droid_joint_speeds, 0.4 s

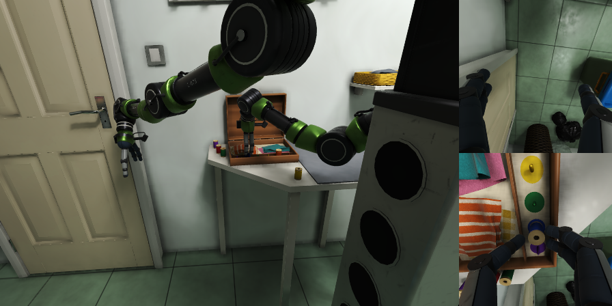R joints -44 37 77 -27 -83 -140, 574 189 839, 0 0 -100, -100 1 0, 30, tips 0 -24 146, 12 22 146, -12 23 147. L joints 42 64 21 -28 -115 -47, 530 683 818, 0 0 -100, -100 0 0, 126, tips 0 75 145, 12 -74 147, -12 -74 147. Torso joints 494. Base. Camera -313 316 1200, 92 -5 -39, -7 -100 -4

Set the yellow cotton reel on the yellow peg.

[0.00, -0.17, 0.56, 0.00, -0.35, -0.17, 0.76, 0.000, 0.000, 0.000, 0.000, 0.000, 0.000, 0.000, 0.000, 0.000, 0.00, -0.01, 0.01, 0.00, -0.01, 0.00, 0.00, 0.000, 0.000, 0.000, 0.000, 0.000, 0.000, 0.000, 0.000, 0.000, 0.000, 0.000, 0.000, 0.000]
